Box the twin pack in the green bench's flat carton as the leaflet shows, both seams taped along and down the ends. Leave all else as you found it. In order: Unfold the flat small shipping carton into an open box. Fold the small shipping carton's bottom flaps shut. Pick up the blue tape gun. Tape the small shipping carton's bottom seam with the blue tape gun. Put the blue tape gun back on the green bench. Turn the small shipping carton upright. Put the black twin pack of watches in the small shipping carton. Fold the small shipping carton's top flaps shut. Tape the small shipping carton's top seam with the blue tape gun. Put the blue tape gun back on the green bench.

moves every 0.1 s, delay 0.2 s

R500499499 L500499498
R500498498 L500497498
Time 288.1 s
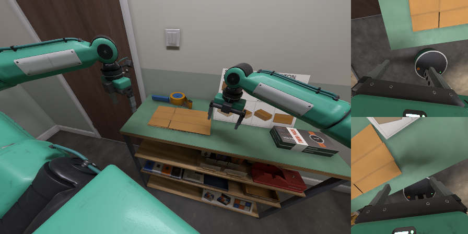C540 R553593343501600500584499446110e614551273 L446575349500600500584500445110e364531305 E532540

R500494498e499495501 L500494499e501495502
R501488498e499489501 L500489499e501489502
R501483499e499484501 L500483498e501484502
R500479499e499481501 L500479498e501481502
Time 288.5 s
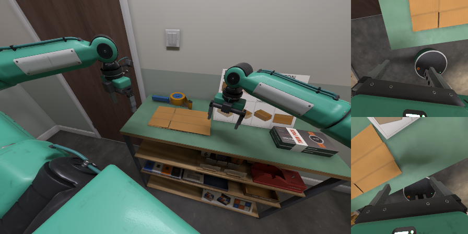C540 R553593343501600500584499446110e614551273 L445575349500600499584500445110e364530305 E532540

R500475499e498478501 L500475498e501478502
R500471498e498476501 L500471498e501476501
R500473498e499477501 L500473498e501477501
R500477498e499479501 L500477499e501479502
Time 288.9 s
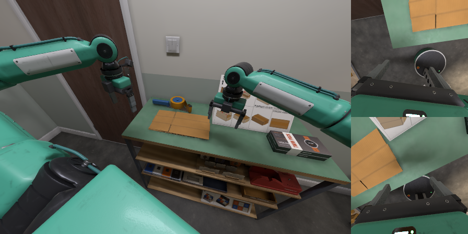C540 R553592343501600500584499446110e614550273 L445573349500600499584500445110e365530305 E532540

R501479499e499480501 L501479499e501479502
R501479499e499480501 L501478499e501479502
R500479499e499480501 L500479498e500480501
R500478498e499480501 L500478498e500480501
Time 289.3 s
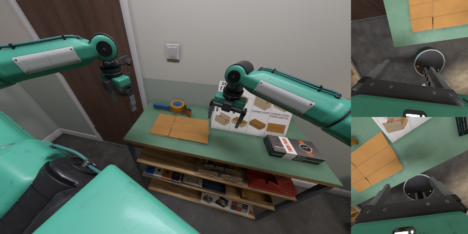C540 R553591343501600500584499446110e614551273 L446573349500600499584500445110e365531305 E532540

R500479498e499481501 L500479498e501480501
R500480498e499482501 L500480498e501481502
R501479499e499481501 L500479498e501480502
R500478499e499479501 L500477499e501479502
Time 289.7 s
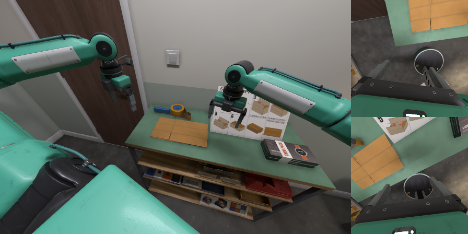C540 R553591343501600500584499446110e614550273 L446573349500600499584500445110e365530305 E532540

R500478498e499479501 L500478498e501479502
R500477498e499479501 L500477498e501478502
R501477498e499479501 L500477498e501478502
R501477498e499478501 L500477498e501478502
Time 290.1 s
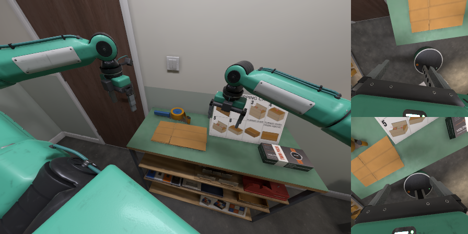C540 R553592343501600500584499446110e614551273 L445573349500600499584500445110e365531305 E532540

R500477499e499478501 L500477498e501478502
R500477499e498478501 L500476498e501477502
R500480498e499479501 L500479498e501479502
R500484498e500483501 L500484498e500482502
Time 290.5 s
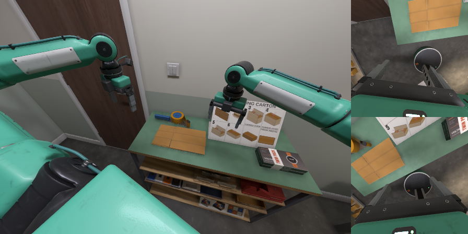C540 R553592343501600500584499446110e614550273 L445573349500600499584500445110e365530304 E532540

R501489498e499489501 L500490498e500489502
L501495499e501494502
Le501499502
R500498499 L500498498
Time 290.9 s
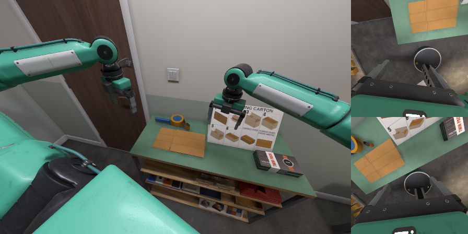C540 R553594343501600500584499446110e614551273 L445575349500600499584500445110e364531305 E532540

hold
hold
hold
B499507506
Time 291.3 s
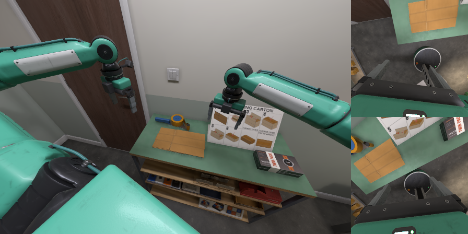C540 R553594343501600500584499446110e614551273 L445575348500600499584500445110e364531304 E532540

B498519516
B496532528
B494543538
B493551544
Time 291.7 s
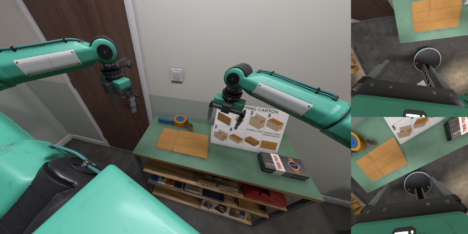C540 R552594343500600500584500446110e611551274 L445574349499600500584501445110e362531305 E532540

B492554547
B492553546
B493547542
B495538534
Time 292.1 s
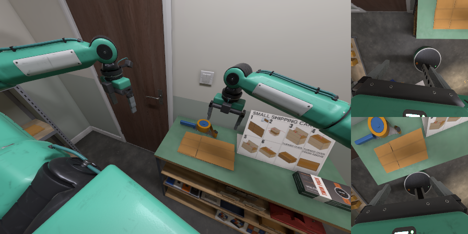C541 R553594343501600500584499446110e618551269 L445575348500600499584499445110e369531304 E532540

B496525523
B498512511
hold
hold
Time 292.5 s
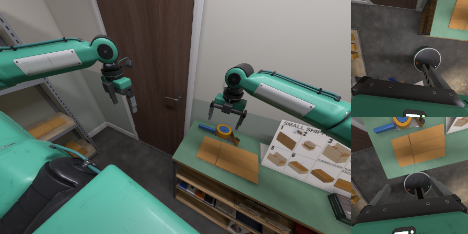C541 R554593342501600500584499446110e617551271 L447575348500600499584499445110e368530304 E532540

hold
hold
hold
hold
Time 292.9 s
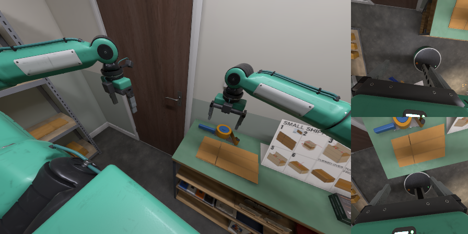C540 R553594343500600500584500446110e613551273 L445575348500600499584500445110e364530305 E532540

hold
hold
R501499498 E493502
E470507
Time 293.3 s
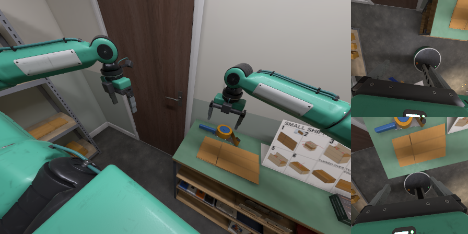C540 R553593343501600500584499446110e614551273 L446575348500600499584500445110e365531304 E532540

E438515
E409523
E396526
E404524
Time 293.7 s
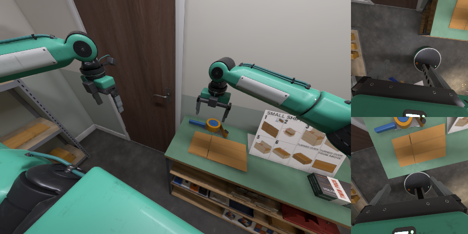C543 R527592352501600500594499465110e601550296 L421574335500600499593500464110e351529276 E520543

E432517
hold
hold
hold
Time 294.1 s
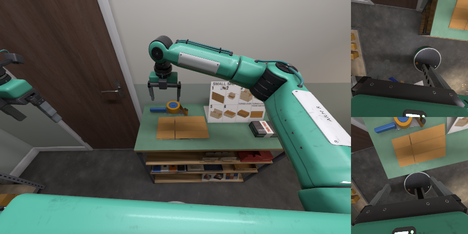C548 R485590355501600500600499496110e573548326 L390572306500600499600500495110e342527227 E502548

hold
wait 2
R504502502497494504500 L496507508502504498500
R507505507493487508500 L490516519503508496500
R511508512490481513500 L487526531504512495500
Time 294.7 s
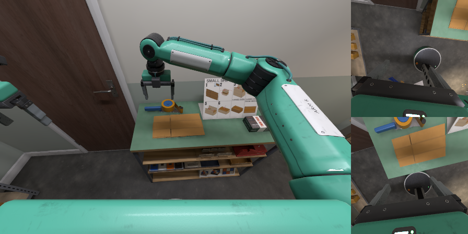C548 R481590355501600500600499500110e570548328 L387571302500600499600500498110e342527222 E500548

R514511515489478516500 L487533537504514495500
R516511514491480515500 L492531533504512496500
R515509511494484512500 L497524524503510498500e497521520
R513507507495486510500 L500520518503509498500e501498514
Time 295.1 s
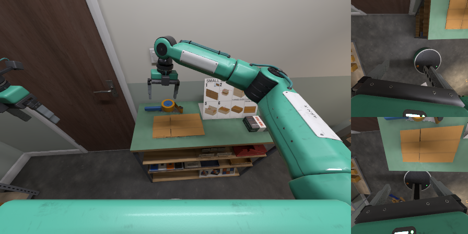C548 R485593360485598485596518524110e577557328 L383582315508600503598493482110e339539229 E500548

R513507507495486510500 L501519517503508498500e503483512
R517510509496485511500 L503521520503509499500e506471517
R522514513498484513500 L506526524502511499500e510461526
R527518516499482514500 L510530527502512499500e515455535
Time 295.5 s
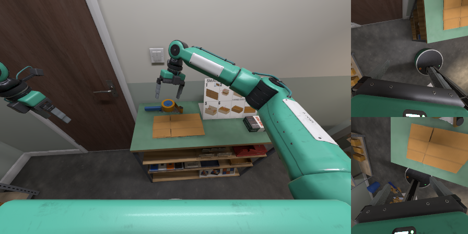C548 R491597364474593472583536542110e581564327 L382592325513599506594490468110e339542236 E500548

R532521517501480513460 L515532530502514499460e522452546
R539526518505479512460 L521536534502516499460e529458560
R545531518508478511460 L528540536502518500460e530477567
R549534517512478508460 L535540537502520500460e529496568
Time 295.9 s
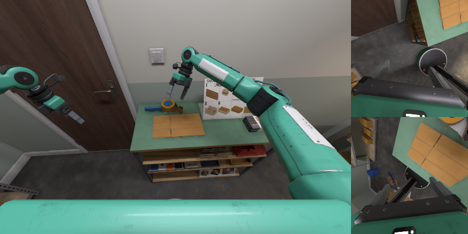C548 R501605371466586462561551561100e585572325 L385605336515599505587489452098e345524249 E500548

R551535514515479503465 L540539535502520501461
R553535511518481499500e529507488 L545537532502521502500
R555535508519481496500e532505486 L549533530502522502500
R557536506520482492500e533503485 L553529528502522503500
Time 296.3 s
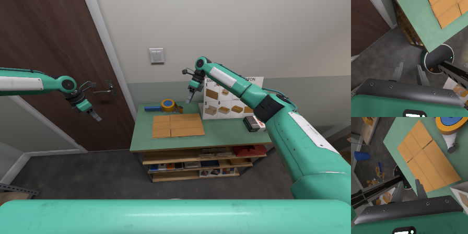C548 R521619378468588465532545584029e594578321 L398622351515599502570490429030e358519277 E500548

R556535504519483490500e532503484 L556526526502522504500
R552531501517484489500 L558522524502522504500
R541524499513487490500 L546515517502517503500
R521511499507494494500 L523505507
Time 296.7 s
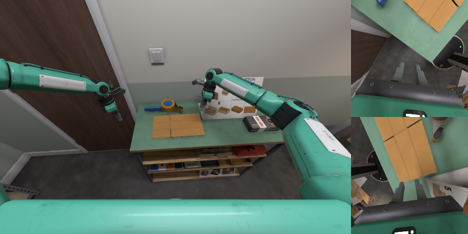C548 R548637381487598487507514599029e612580311 L421638365510600498540495409030e379526305 E500548

R505501498
L499498498501500500500
R499499499500500500500 Le505500503
hold
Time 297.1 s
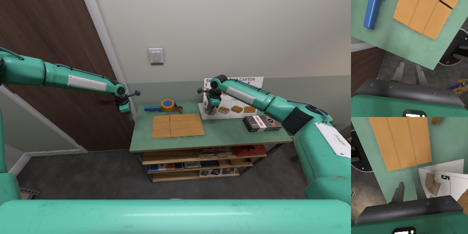C549 R555642381495600495499505600029e615580309 L430640368507600499530496405030e383527309 E500548

L501499500
R500498499
L497498499
L494497499501499500500
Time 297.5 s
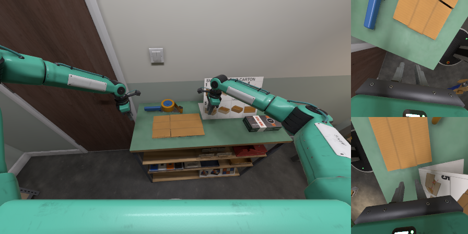C548 R556642381495600495499505600029e615580309 L430640368507600499530497405030e384526309 E500548

L490495500503498500500
L485494500504498501500
L481492500504497501500e494493493
L478490500505496501500e492491490
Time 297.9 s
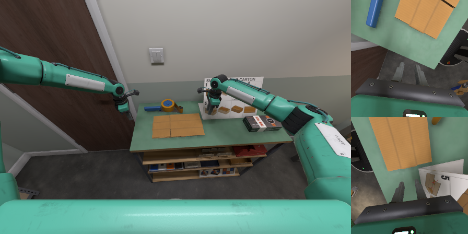C548 R555642381495600495499505600029e616580309 L428639369507600501531499405030e383526308 E500548

L474488500506495500500e489490487
L470488498507494500500
L468486497508494500500
L467486495508494500500e483490478
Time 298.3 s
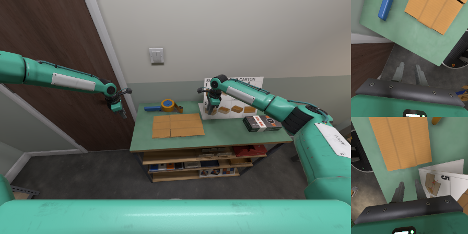C548 R555642381495600495499505600029e615580309 L417635369506599510538507408030e377520300 E500548

L466485493509493499500e483489476
L467485491509493497500e480491472
L469485488509492496500e479493470
L471487485510492495500e478495467
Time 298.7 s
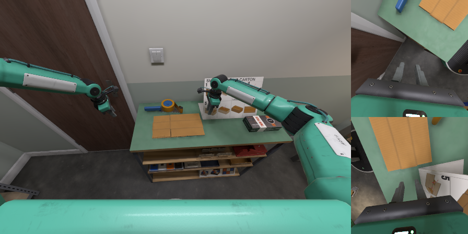C548 R556642381495600495499505600029e616580309 L404630368506597521546516412030e370516292 E500548

L475488482510492494500e478498465
L480490480510493492500e477502463
L486491479511493490500
L494492477511494488500
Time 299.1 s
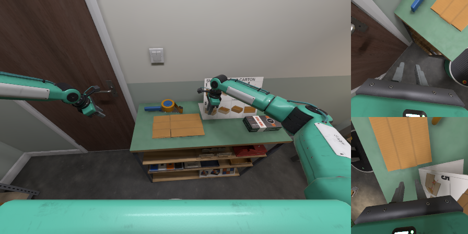C548 R556642382495600495499505600029e616580309 L392625362511593536557524421030e360513276 E500548

L502493476511495486500
L510494477510495485500
L515495478508497486500e482522466
L516495480505499490500e481531466
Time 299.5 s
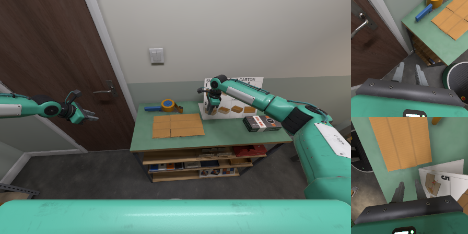C548 R556642382495600495499505600029e616580310 L389622353523583552568525431030e349517258 E500548

L514497483502501495500e481541467
L510498485498504500500e484547473
L508501488495506503500e486554478
L505505492495507504500e489561484
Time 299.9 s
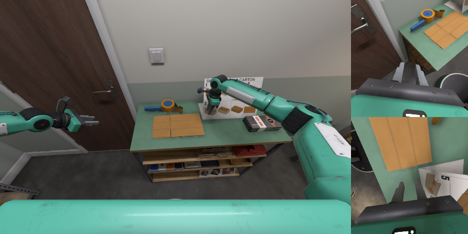C548 R556642382495600495499505600029e615580310 L395620345534574559573519434030e342529243 E500548

L499512498495506504500e493565492
Re498500501 L493520504495504505500e497568499
L490528508495503505500e502570504
L494532512495503505500e507568512
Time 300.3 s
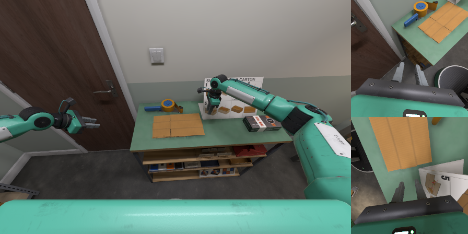C548 R556642382495600495499505600029e615580310 L397623343535579550566518427030e337551236 E500548

L500533513494503505500e512564519
L508531515494504505500e516559526
L515529516493505505500e520554530
L520526516493506505500e523548534
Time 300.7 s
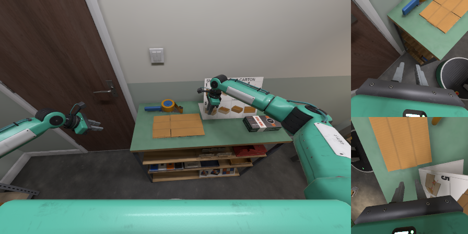C548 R556642382495600495499505600029e616580310 L395637348531585542560516422030e340578240 E500548

L525523516493508505500e526543537
L529519517493509505500e529538540
L532514517493509506500e531532541
L534511517494509506500e532526542
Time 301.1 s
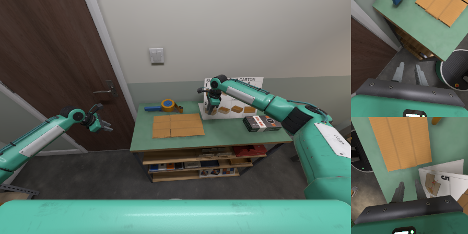C548 R556642382495600495499505600029e616580310 L402648355529591530551512415030e349598253 E500548

L535507516494509506500e533521541
L536502515495510507500e534517541
L535498514495510507500e534512539
L534496513495509507500e533508537
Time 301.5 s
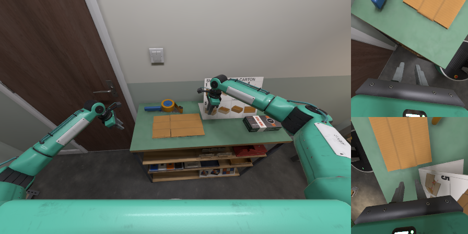C548 R556642382495600495499505600029e616580309 L416654363524596517538507408030e362610270 E500548

L532494511496509507500e532504535
L530492510497508507500e530502531
L527490509497508506500e529500529
L525490507497507506500e527499526
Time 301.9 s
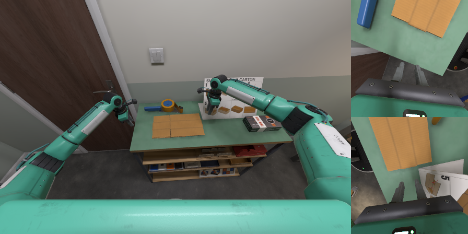C548 R555642382495600495499505600029e615580309 L431653369515599507524504403030e376614285 E500548

L522490506498506506500e524497523
L519490505499506505500e521496520
L516490504499505504500e519496517
L513492502499503504500e517497514
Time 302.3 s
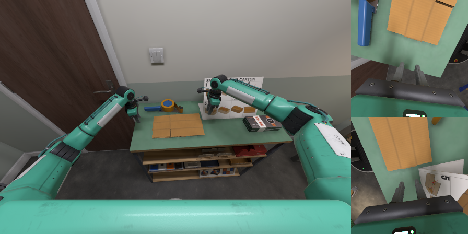C548 R555642381495600495499505600029e615580309 L442649372506600502513501401030e386613295 E500548

L511493502499503503500
L507495501
L503496500500501501500
hold
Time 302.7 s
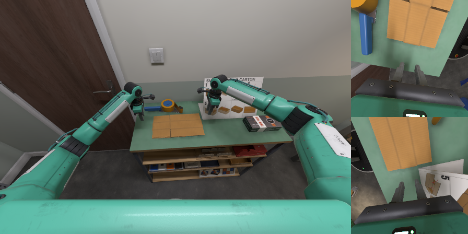C548 R555642381495600495499505600029e615580309 L448646374501600500507500400030e393612301 E500548

L500499499500500500500
hold
hold
hold
hold
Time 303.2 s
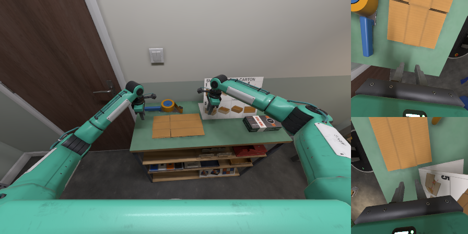C548 R555642381495600495499505600029e615580309 L449645375500600500506500400030e394611302 E500548

L499499498
L499498497
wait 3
Re496506501
Re494516499
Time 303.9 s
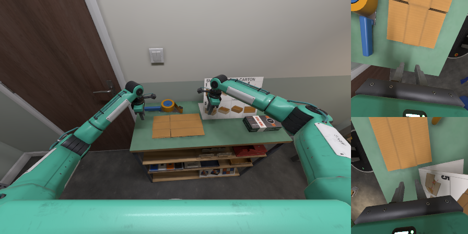C548 R555642381495600495499505600029e615580309 L448645374500600500506500400030e393611301 E500548

Re491526497
Re488531496
Re487530496
Re485529496
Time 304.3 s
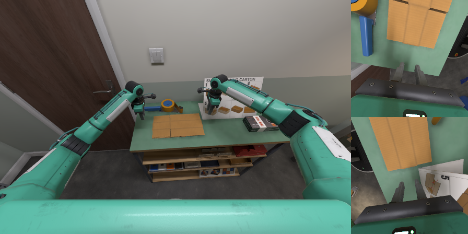C548 R555642381494600495499505600029e614586308 L448645374500600500506500400030e393611301 E500548

R500500499e483527497
Re482526496
Re480525497
Re483519498
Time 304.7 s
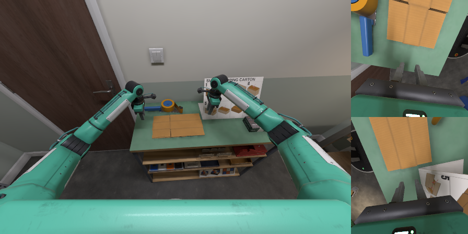C548 R555642381494600495499505600029e609599306 L448644374500600500506500400030e393611301 E500548

hold
R500499499
hold
hold
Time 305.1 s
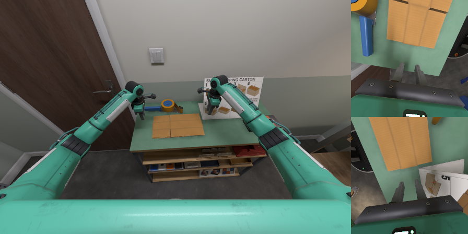C548 R555642381494600495499505600029e604607304 L448645374500600500506500400030e393611301 E500548

R500501498 L500501499
R501511497501499499500 L501510498
R502524496501499498500 L503522497
R502537494502498498500 L505533497
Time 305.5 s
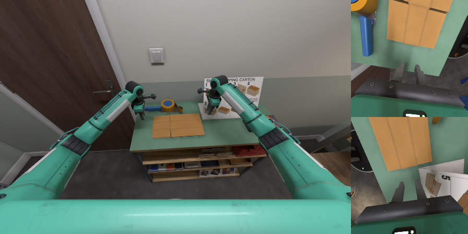C548 R555643381495600495499505600029e604607304 L448645374500600500506500400030e393611301 E500548

R502544493503498497500 L506539497500501500500
R503544493503498497500 L505539496
R503538494502498498500 L505534496
R501528495502499499500 L504526497
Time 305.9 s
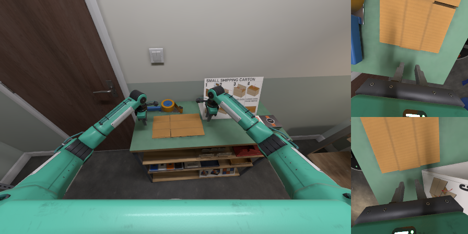C548 R556659379499600498496502600029e604612300 L450660373500600500505500400030e395616299 E500548

R500519497501500499500 L503518498
R499513499 L501513499
R499511499 L501511499
R499507498 L501506499
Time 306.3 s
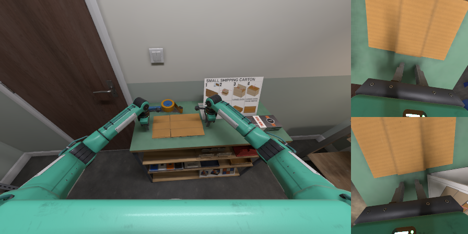C548 R557671378500600500495500600029e604616297 L452671373500600500505500400030e397620297 E500548

hold
hold
hold
R495501499 L505502499
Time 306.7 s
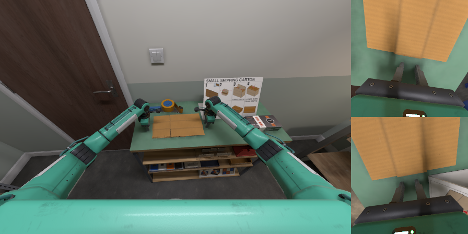C548 R557673379500600500495500600029e603617297 L452672373500600501505501400030e398621297 E500548

R491499499 L510500499
R487499499 L514500499
R488499498 L513500499
L509500499
